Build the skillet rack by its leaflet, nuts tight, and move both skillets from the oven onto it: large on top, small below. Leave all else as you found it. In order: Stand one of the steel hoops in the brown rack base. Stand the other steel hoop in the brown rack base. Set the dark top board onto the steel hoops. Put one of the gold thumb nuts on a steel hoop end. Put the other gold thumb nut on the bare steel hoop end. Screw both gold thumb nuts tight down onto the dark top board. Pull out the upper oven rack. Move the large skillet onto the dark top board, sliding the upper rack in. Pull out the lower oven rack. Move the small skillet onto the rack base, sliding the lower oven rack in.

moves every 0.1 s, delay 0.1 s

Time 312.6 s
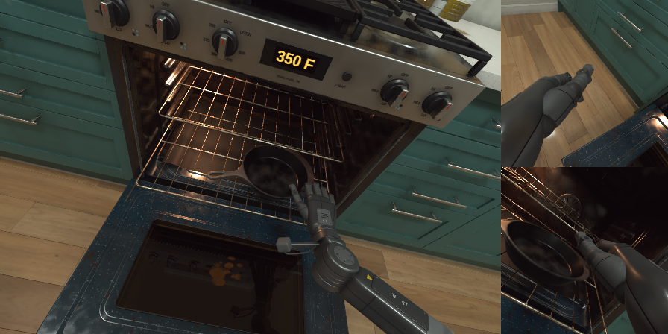C546 R561632347501583556506444583000t564595580i523581605m505585611r487578606l468569591e620598245 L416600270535573559593482467000t565404580i523419605m505416611r487421606l468432591e420616177 E472522

R456504525499491505500
R457503526498491505500
R457503525498492504500
R456503525498492504500
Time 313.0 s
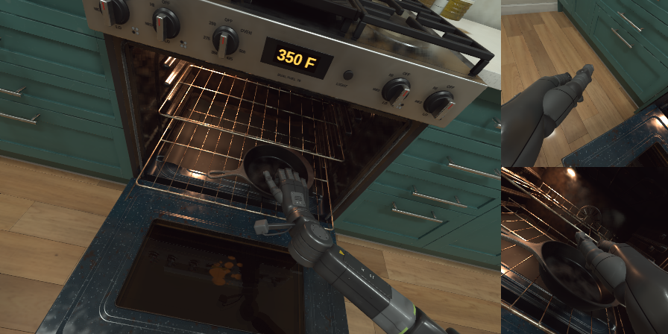C546 R543634357490584553499446584000t564595580i523581605m505585611r487578606l468569591e610603256 L417600270535573559593482467000t565404580i523419605m505416611r487421606l468432591e420616177 E472522

R456504525498492504500e471508529
R456503526498491505500
R457504525498492505500
R457504525498492504500
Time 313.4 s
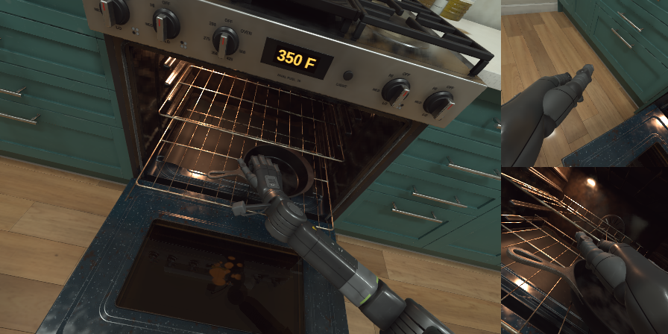C546 R527636366480585549493449586000t564595580i523581605m505585611r487578606l468569591e597606268 L417600269535573559593482467000t565404580i523419605m505416611r487421606l468432591e420616176 E472522

R456504525498492504500
R459503524498492504500
R465502520498493503500
R476501514499495502500 L500499499
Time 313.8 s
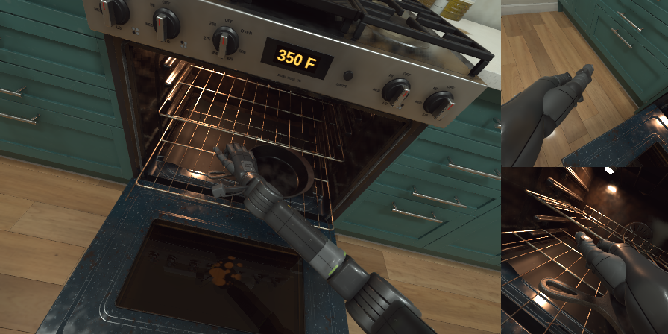C546 R510638376471585544486451586000t564595580i523581605m505585611r487578606l468569591e584606278 L417600269535573559593482467000t565404580i523419605m505416611r487421606l468432591e420616176 E472522

R487500507
hold
hold
hold
hold
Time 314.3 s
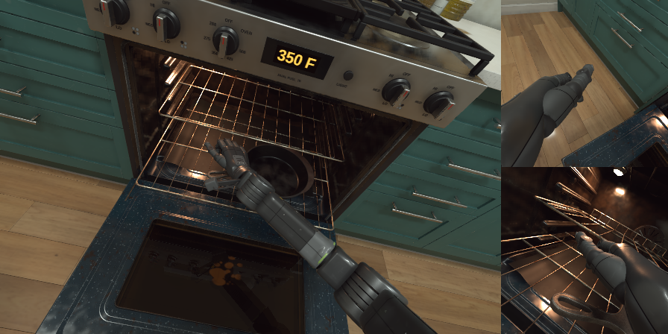C546 R507638377469585543485451586000t564595580i523581605m505585611r487578606l468569591e581605280 L417600269535573559593482467000t565404580i523419605m505416611r487421606l468432591e420616176 E472522

hold
R501500499
Re501497503
hold
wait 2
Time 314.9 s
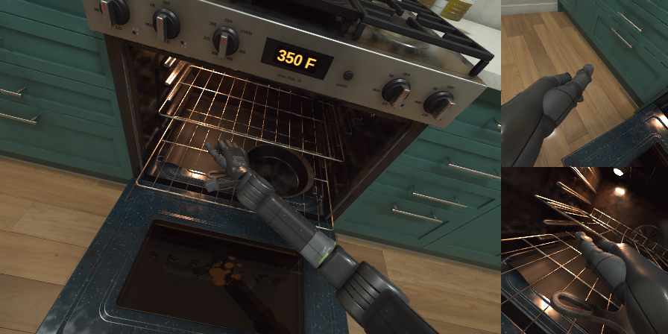C546 R507638377469585543485451586000t564595580i523581605m505585611r487578606l468569591e582605281 L417600269535573559593482467000t565404580i523419605m505416611r487421606l468432591e420616176 E472522

R501509497500498500500
R501519495500497500500
R501525495
R500522497500499501500
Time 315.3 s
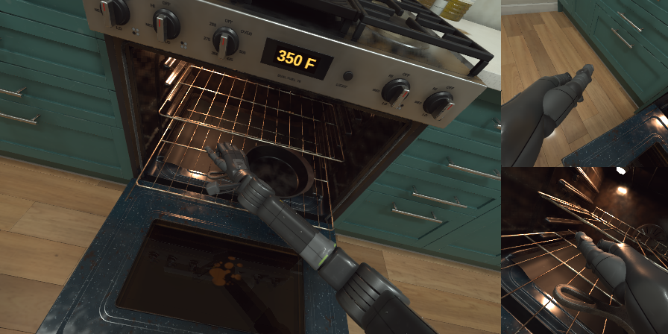C546 R507644376468585542483451586000t564595580i523581605m505585611r487578606l468569591e581607279 L417600269535573559593482467000t565404580i523419605m505416611r487421606l468432591e420616176 E472522

R502517497
R503512495500500500500
R503508493
R503506493
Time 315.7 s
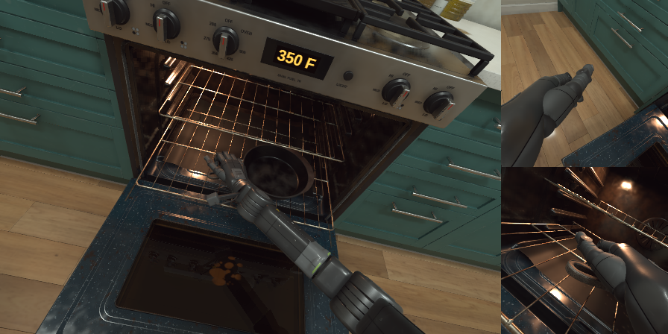C546 R507651375467585542483451585000t564595580i523581605m505585611r487578606l468569591e580609276 L417600269535573559593482467000t565404580i523419605m505416611r487421606l468432591e420616176 E472522

R502503495
hold
Rl500499500
Rt500501499
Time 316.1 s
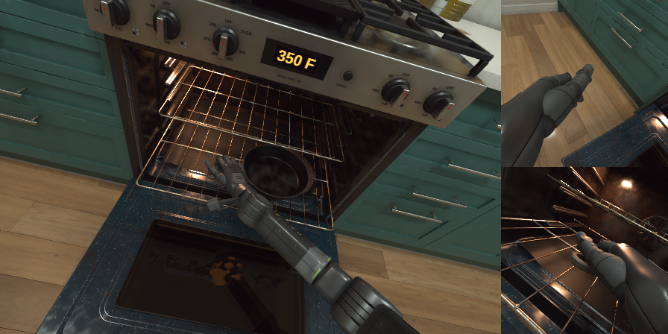C546 R508652373468585542482451585000t564595580i523581605m505585611r487578606l469569591e580610275 L417600269535573559593482467000t565404580i523419605m505416611r487421606l468432591e420616176 E472522

hold
Ri499487493m500485493r501487492
hold
Ri500487493m500486492r501487492
Ri500489491m500489490r500489490
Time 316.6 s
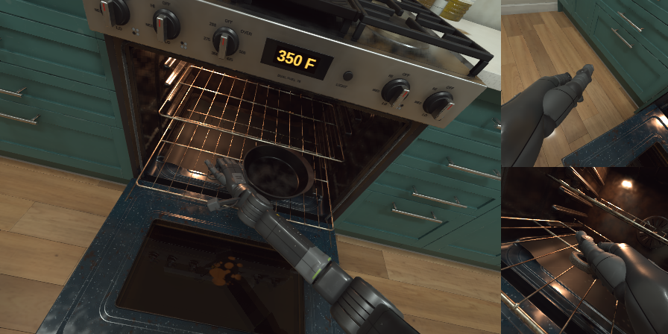C546 R508652373468585542482451585000t564596579i522568598m505570604r488566598l469569591e580610275 L417600269535573559593482467000t565404580i523419605m505416611r487421606l468432591e420616176 E472522

Ri500491491m500490490r500490490
Ri500492490m500491489r500492489
Ri500494490m500493489r501493489
Ri500494490m500493489r500494489
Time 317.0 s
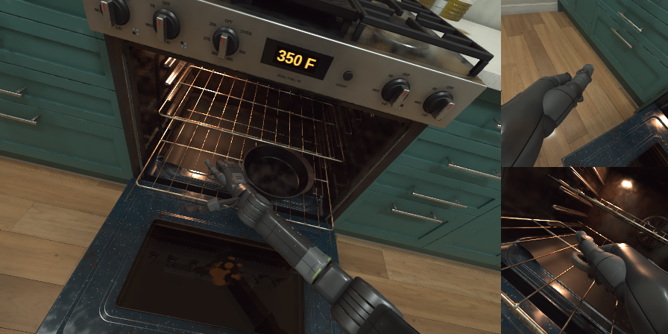C546 R508652373468585542482451585000t564596579i522557584m505558588r488553583l469569591e580610275 L417600269535573559593482467000t565404580i523419605m505416611r487421606l468432591e420616176 E472522

Ri500494490m500493488r500494489
Ri500494489m500493488r500494488
Ri500495489m500494488r500495488
Ri500501500m501500500r501500500l500495496
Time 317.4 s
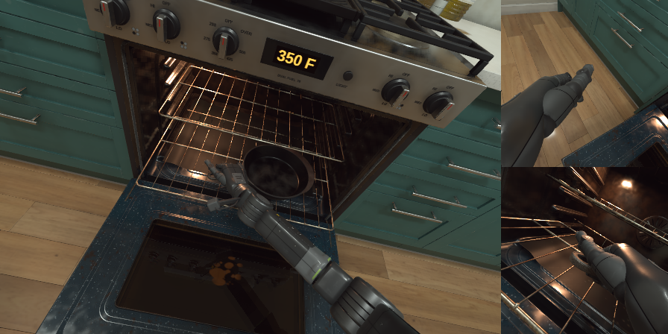C546 R508652373468585542482451585000t564596579i522549572m505549574r488546569l469569591e580610275 L417600269535573559593482467000t565404580i523419605m505416611r487421606l468432591e420616176 E472522

Ri500500499m500500499r500501500
Ri500500499m500500499r500500499l501495496
Ri500500498m500500498r499500499l501496498
Ri500500498m500500497r500500498l501496497
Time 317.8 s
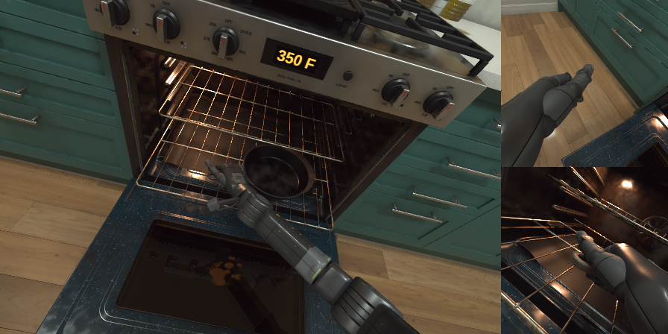C546 R508652373468585542482451585000t564596579i522550573m505550574r488547569l469563587e580610275 L417600269535573559593482467000t565404580i523419605m505416611r487421606l468432591e420616176 E472522

Ri500500497m500500498r500500498l500496497
Rm500500497l500496498
Rm500500497r500500497l500497499
Ri500500497m500500497r500500497l500498499
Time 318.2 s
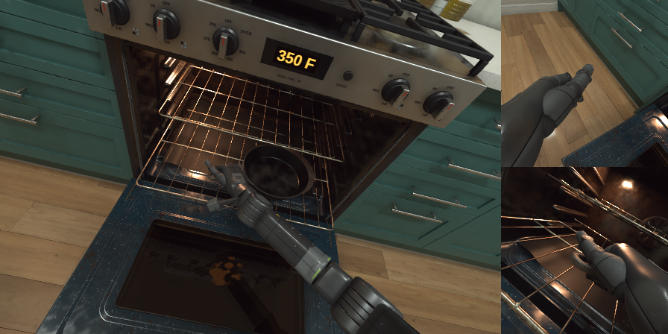C546 R508652373468585542482451585000t564596579i522549572m505550571r488547567l469561584e580610275 L417600269535573559593482467000t565404580i523419605m505416611r487421606l468432591e420616176 E472522

Ri500500497m500500497
Rm500500497r500500497
Ri500500497m500500497l500498499
Rt500499501m500500497r500500497
R501497501501499496500i501500497m500500497
R502495502502498491500m500500497l500498499
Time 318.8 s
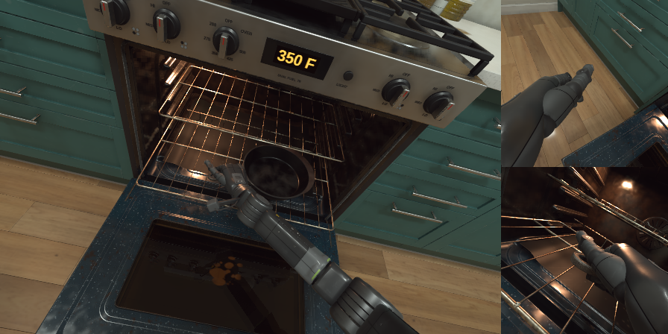C546 R508652373469585543482451585000t564596579i522548570m505549569r488546564l469560583e580610275 L417600269535573559593482467000t565404580i523419605m505416611r487421606l468432591e420616176 E472522

R502492503503498488500i500500497m500500497r500500497
R502490503504498486500m500500496l501499499
R502489503504497485500l501499499
R502486501504497484500i500500496
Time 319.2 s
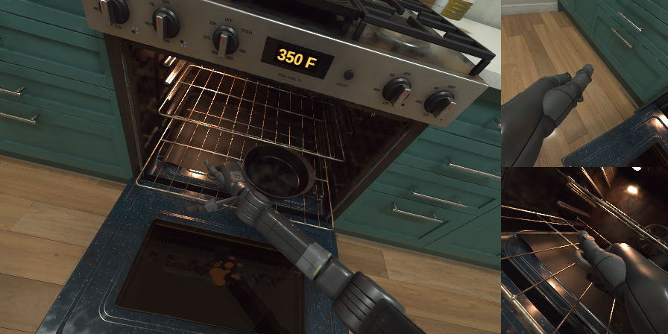C546 R509651374480587544471451582000t561599577i522547571m505546571r488543568l470558582e582607277 L417600269535573559593482467000t565404580i523419605m505416611r487421606l468432591e420616176 E472522

R501482497504498485500l500499499
R500478492504499487500l500499499
R499475488503499487500e508490508
R500470487503499487500l500499499e508489508
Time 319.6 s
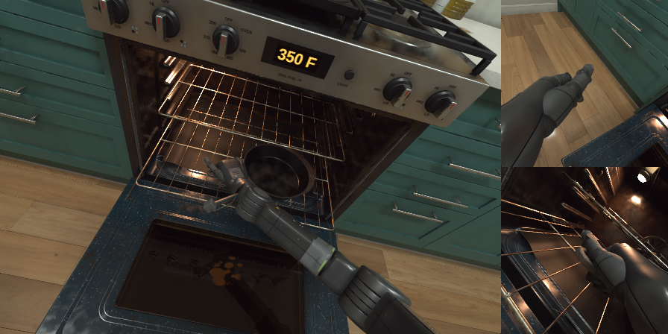C546 R510647372485587546466451581000t557602576i522547571m505545573r489540572l470557581e585605278 L417599269535573559593482467000t565404580i523419605m505416611r487421606l468432591e420616176 E472522

R500477490l500499499e503492508
R500487495l500499499e497495507
Rl500499499e494497507
hold
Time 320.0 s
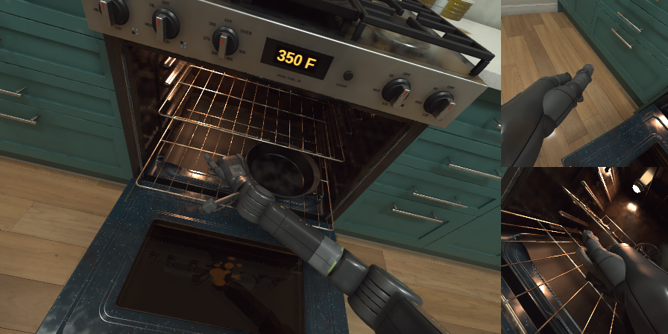C546 R510642370486587547465452580000t556602575i522546572m505545573r489540573l470556580e587604278 L417600269535573559593482467000t565404580i523419605m505416611r487421606l468432591e420616176 E472522

R500493499l500499499
R500493498502500489500
R500494497
R497493488504500487500l499499499
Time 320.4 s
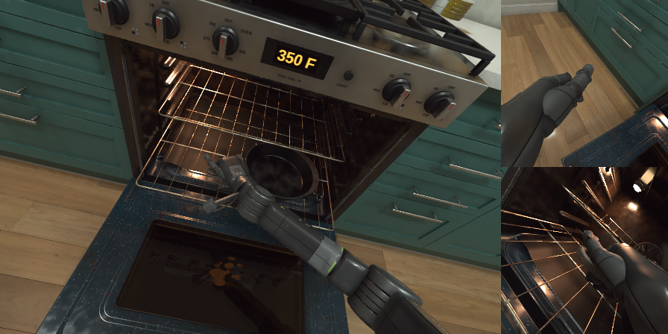C546 R510641370486587547465452580000t556602576i522546572m505545573r489540573l471556579e587604278 L417600269535573559593482467000t565404580i523419605m505416611r487421606l468432591e420616175 E472522

R495492477506500486500
R494492467506500486500e500507492
R495493461505500487500l500499499e502507490
R494494455l500499499e503507488
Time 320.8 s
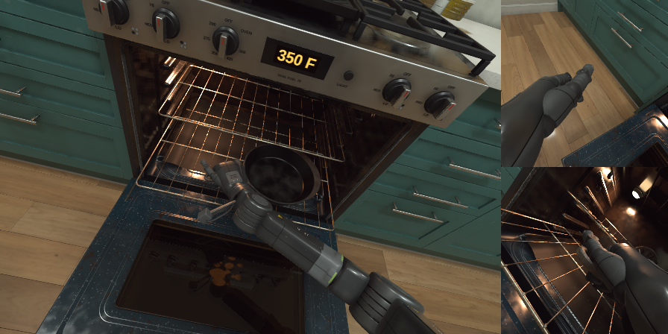C546 R508640361490586550463450578000t556602575i522546572m505545573r489540573l470555579e590607273 L417600269535573559593482467000t565404580i523419605m505416611r487421606l468432591e420616176 E472522

R494494454e502508487
R494495452e501508487
R494495452l499499499e499508486
R494494451e497509485
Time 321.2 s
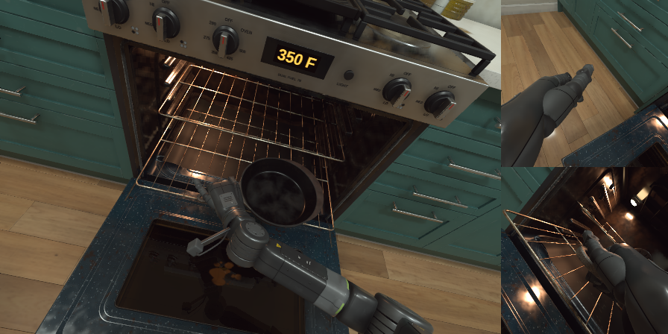C546 R506640342490586551462449578000t556602575i522546572m505545573r489539573l471555579e593610264 L417600269535573559593482467000t565404580i523419605m505416611r487421606l468432591e420616176 E472522

R494494451e496509485
R494495451l500499499e494510485
R494495452e492510484
R494495452l500499499e491511482
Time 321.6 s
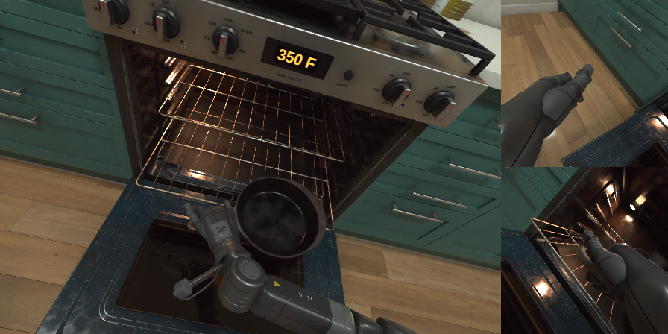C546 R503640323490585551462449578000t556602575i522546572m505544573r489539572l471554578e594614255 L417600269535573559593482467000t565404580i523419605m505416611r487421606l468432591e420616176 E472522

R495497453e490510482
R496502460e489510483
R496509467l499499499e489509485
R498517480e490507490
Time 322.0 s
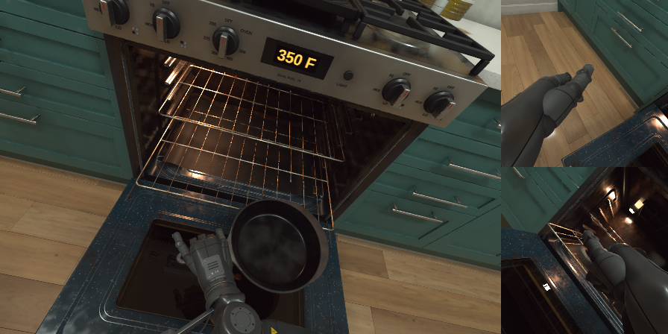C546 R501642305490586551462450578000t556602575i522546571m505544573r489539572l471554578e594617247 L417600269535573559593482467000t565404580i523419605m505416611r487421606l468432591e420616176 E472522

R499521490e490505495
R501523497l500499499e490504499
R501523500e490504501
R502517506e490503504
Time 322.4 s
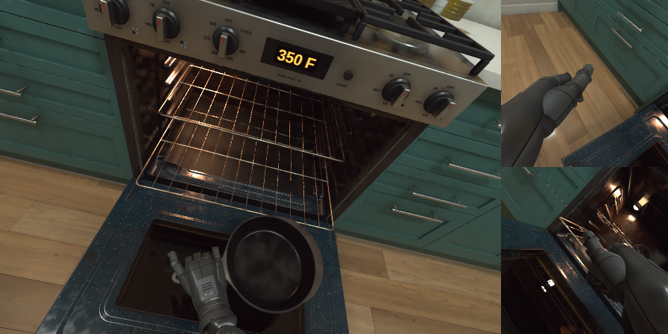C546 R501654302491586551462450578000t556602575i522546571m505544573r489539572l471554577e593618244 L417600269535573559593482467000t565404580i523419605m505416611r487421606l468432591e420616176 E472522

R502510511e490503507
R503502516e491501511
R503498517e492500513
R503494518e492500514
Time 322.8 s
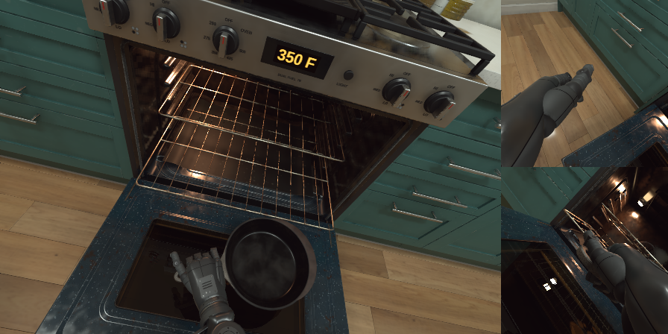C546 R502659307490586551462450578000t555603575i522546571m505544573r489539573l471553577e593617246 L417600269535573559593482467000t565404580i523419605m505416611r487421606l468432591e420616176 E472522

R503494518e492500514
R504494521e492499516
R504494526e492498518
R505494530l500499499e491497521
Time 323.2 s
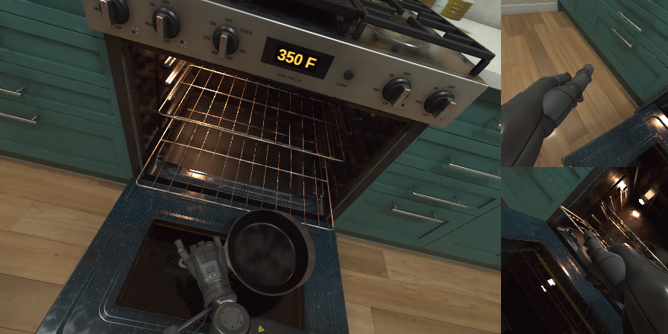C546 R503659317491585551462449578000t555603575i522546571m505544573r489539572l471553577e592616251 L417600269535573559593482467000t565404580i523419605m505416611r487421606l468432591e420616176 E472522

R506494535l500499499e491495524
R506494538l500499499e492494526
R506494538e491493527
R506495539l500499499e491493527
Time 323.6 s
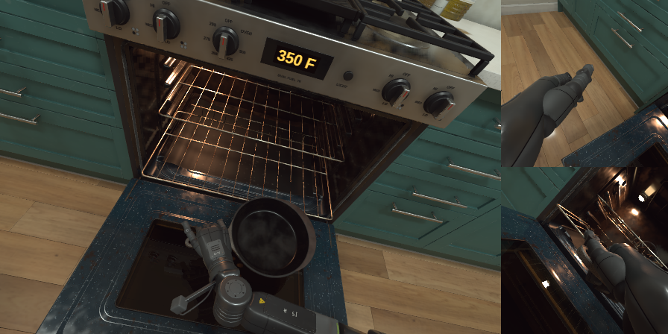C546 R504659331492585552463449578000t554603574i522546571m505544573r489538572l471552576e590615258 L417600269535573559593482467000t565404580i523419605m505416611r487421606l468432591e420616176 E472522

R506494539l500499499e491492527
R506494539e491491527
R507494538l500499499e491490527
R507494538m500505492l500499499e490489528
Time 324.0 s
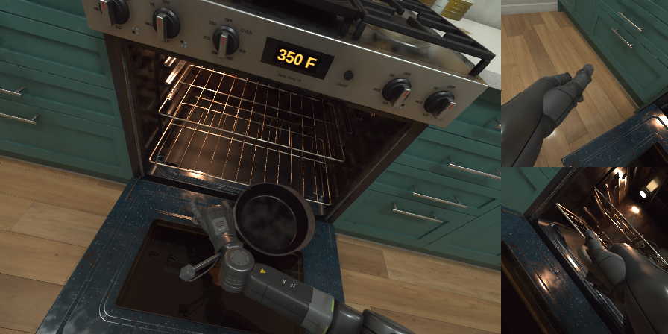C546 R506659345492585552463449578000t554604574i522546571m505543572r489538572l471551575e587613265 L417600269535573559593482467000t565404580i523419605m505416611r487421606l468432591e420616176 E472522

R506494537e489489527
R505493531l500499499e490489524
R504493523e492490521
R502493516l500499499e493491518
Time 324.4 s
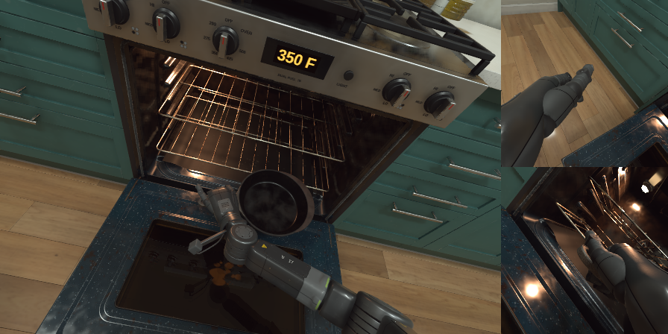C546 R508659359492585552463449577000t554604574i522546571m506543572r489538572l471551575e584611270 L417600269535573559593482467000t565404580i523419605m505416611r487421606l468432591e420616176 E472522

R502494513e493493516
R501493508e494494513
R501494503l500499499e496494511
Re497495510
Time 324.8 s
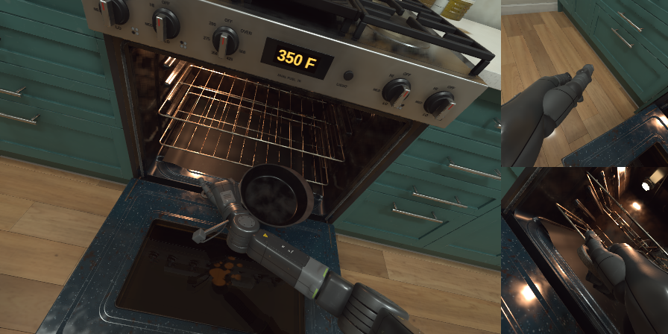C546 R509659363491585552463449577000t554604574i522546571m506543572r489538572l471550574e583610272 L417600269535573559593482467000t565404580i523419605m505416611r487421606l468432591e420616176 E472522

hold
hold
R498493486
R496492473
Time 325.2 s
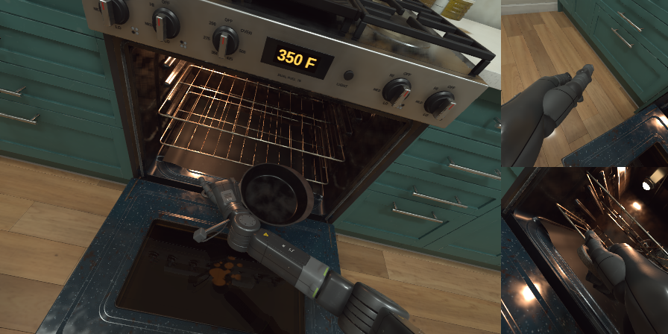C546 R509659363491585552463449577000t554604574i522546571m506543572r489538572l471550574e584610271 L417600269535573559593482467000t565404580i523419605m505416611r487421606l468432591e420616176 E472522

R495492463l500499498e507502493
R496491460501501487500e506502492
R494489459e504503492
R493488458502500488500e503504491
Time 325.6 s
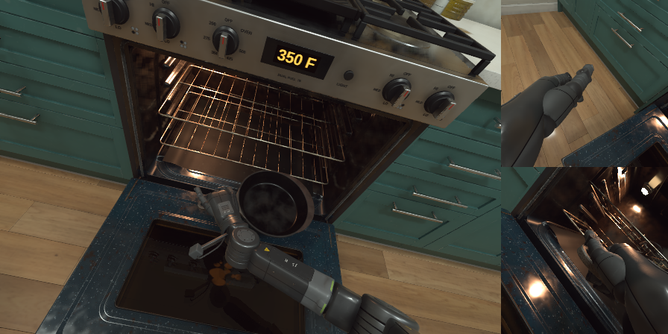C546 R507657348492585551462450577000t554604574i522546571m506544573r489539572l471551575e589612265 L417600269535573559593482467000t565404580i523419605m505416611r487421606l468432591e420616176 E472522

R491487458501499489500e502504491
R489485459501498489500e500504492
R486481459501497489500e497504493
R483478458501496488500e495504495
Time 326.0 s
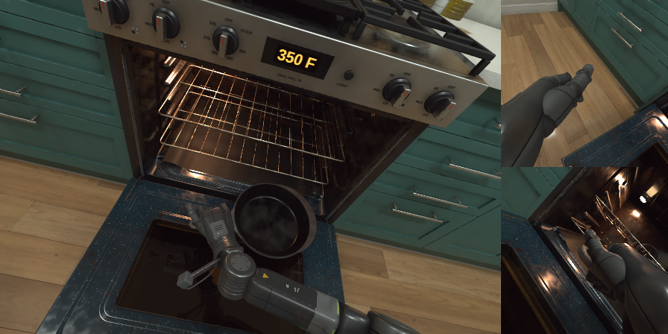C546 R502653330491585551459450576000t554604574i522546571m506544573r489539572l471551574e591614260 L417600269535573559593482467000t565404580i523419605m505416611r487421606l468432591e420616176 E472522

R480475457501495488500e492505497
R479473459502494489500e489506498
R478473460502494489500e486507498
R478473460501494489500e483508498
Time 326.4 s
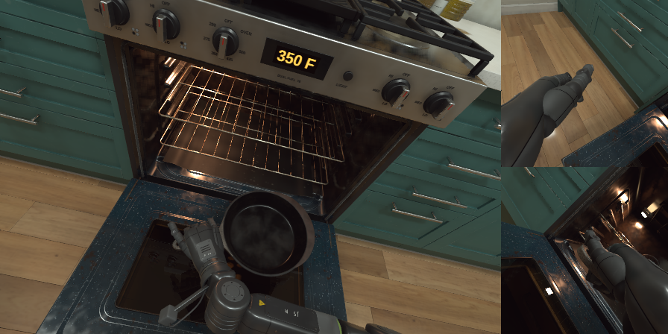C546 R494645313488585551453450573000t554604574i522546571m506544573r489539572l471551574e590616256 L417600269535573559593482467000t565404580i523419605m505416611r487421606l468432591e420616176 E472522

R478472460501494489500e480509498
R479473460502495489500e478510497
R478473460502494489500e475511496
R479473461502494489500e472511496
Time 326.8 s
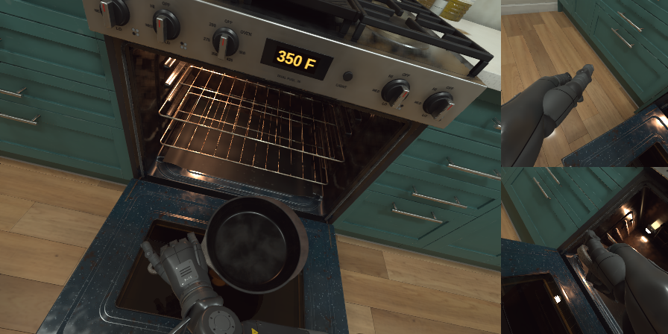C546 R485636297485586549447451569000t554604574i522546571m506543573r489539572l471551574e584619253 L417600269535573559593482467000t565404580i523419605m505416611r487421606l468432591e420616176 E472522

R479473461503494489500e469512495
R479472461503495489500e466512494
R478472460503495489500e463512492
R478473460503494489500e461510490
